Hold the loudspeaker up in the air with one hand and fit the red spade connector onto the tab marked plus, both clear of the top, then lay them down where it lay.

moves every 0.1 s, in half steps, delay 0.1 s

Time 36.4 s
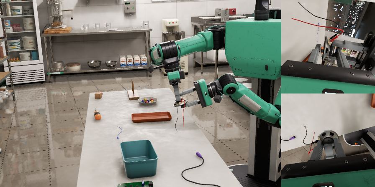C516 R536611619518598500502499600030e522576710 L538614618405531503469405500042e659647653

L559480499
L579472498
R503498499500496500500 L590468498
R503498502499490502500 L599462499
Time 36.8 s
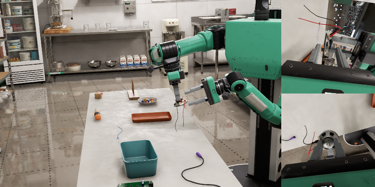C516 R536611619518598500502499600030e522576710 L550610618405531502469405500042e668651652

R503500502496484502500 L603456497
R503500502495478504500 L602450499
R506502502495472504500 L595452499500500500540
R506504502495466504500 L583456498500500500540
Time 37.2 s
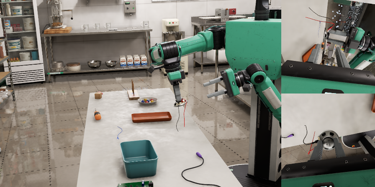C516 R537611619516599500489502599030e522576711 L571601617405531502469405500044e678653648

R506504502495462504500 L568464500500502500540
R506504502494462506500 L553470500500502500534
R506502502494462506500 L536480500
R505504503492462504500 L519490501
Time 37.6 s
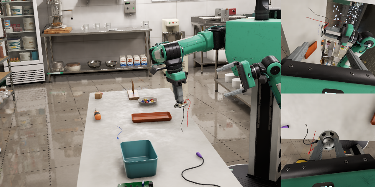C516 R538613619512599500463505593030e522576711 L584594617405531502469405500110e682652644

R505504503492462504500 L506496502
R506504502494462506500
R506502502495462504500
R506502502493462503500
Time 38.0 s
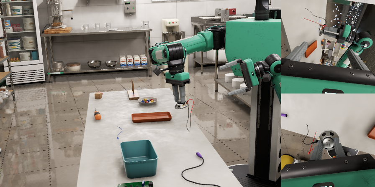C516 R538614620510600499442507581030e521576711 L585594617405531502469405500110e683652644

R506504502492464504500
R506504502494464506500
R506504502494462506500
R506504502492462504500
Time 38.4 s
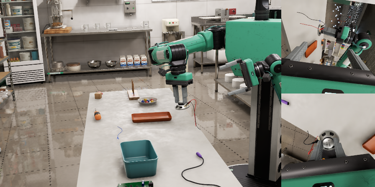C516 R539615619507600496420507559030e521576712 L585594617405531503469405500110e683652644

R506504502492462504500
R506504502495462504500
R506502502495462504500
R506502502494462506500
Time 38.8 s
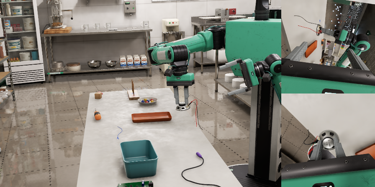C516 R540617619505600494406507535030e520576713 L585594617405531503469405500110e683652644

R506504502492462504500
R509504501492462504500
R506504502494464506500
R506502502494464506500
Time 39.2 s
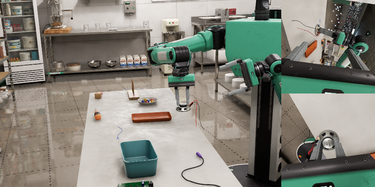C516 R542618619504599490400504507030e519577715 L585594617405531503469405500110e683652644

R503508502495462504500
R495520504493462503500
R477540506495470504500
R454562508496484502500
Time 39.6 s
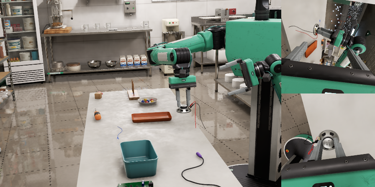C516 R541621620504599487402501481030e518579718 L585594617405531503469405500110e683652644

R436576510
R425578512
R426568510
R428554510 L502498501
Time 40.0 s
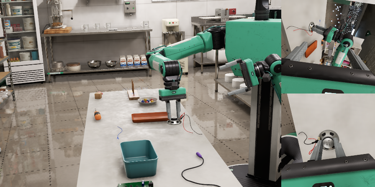C516 R527637621504599486403500477030e517585722 L585594617405531503469405500110e683652644

R443542510
R464534507
R488528504
R504516501
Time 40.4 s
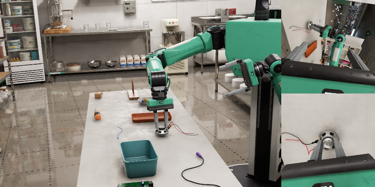C516 R516646623504599486403500477030e517588724 L585594617405531503469405500110e683652644

R510506499
hold
hold
hold
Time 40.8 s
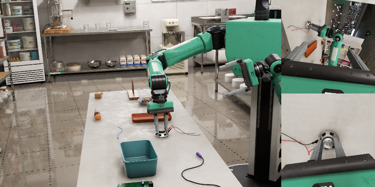C516 R517648623504599486403500477030e517589724 L585594617405531503469405500110e683652644

R502498501
R502500501
R502502501
R502502501
R502502501
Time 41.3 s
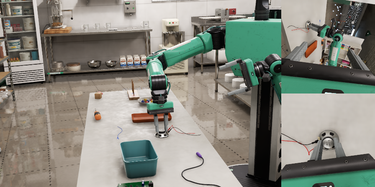C516 R517649622504599486403500477030e517589724 L585594617405531503469405500110e683652644

R502502501
R502504501
R502498501
hold
hold
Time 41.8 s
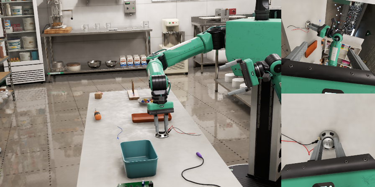C516 R517649622503599486403500477030e518589723 L585594617405531503469405500110e683652644

hold
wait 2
R502498501500500500510
R503498502500500500508
hold
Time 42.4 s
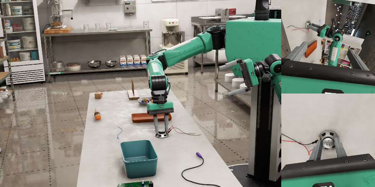C516 R517649622503599486403500477040e517589724 L585594617405531503469405500110e683652644

hold
R502494501
R502484501
R502472501
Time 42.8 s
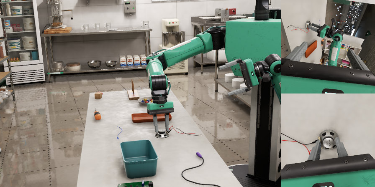C516 R518648623504599486403500477038e517589724 L585594617405531503469405500110e683652644

R501458503
R499446509
R495436521
R493434532500498500540
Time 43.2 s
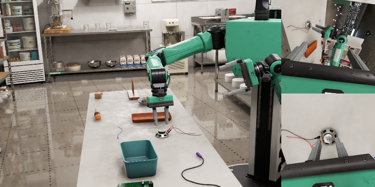C516 R517637624503599486403500477038e515584726 L585594617405531503469405500110e683652644

R494438534500500500540
R495448533500500500540
R496458524500500500540
R498472518501500498523
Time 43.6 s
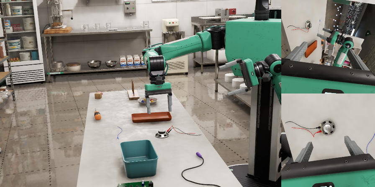C516 R515627631503599485403500477108e512580732 L585594617405531503469405500110e683652644

R501484510
hold
hold
hold
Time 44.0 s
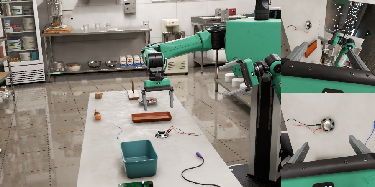C516 R515625632504599486403501477110e512579733 L585594617405531503469405500110e683652644

hold
hold
hold
hold
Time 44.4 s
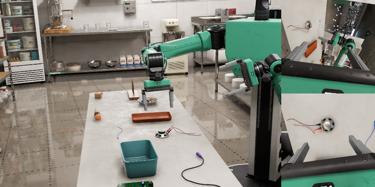C516 R515625632504599486403501477110e512579733 L585594617405531503469405500110e683652644

hold
hold
hold
hold
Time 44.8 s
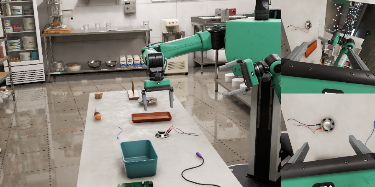C516 R515625632504599486403501477110e512579733 L585594617405531503469405500110e683652644

done
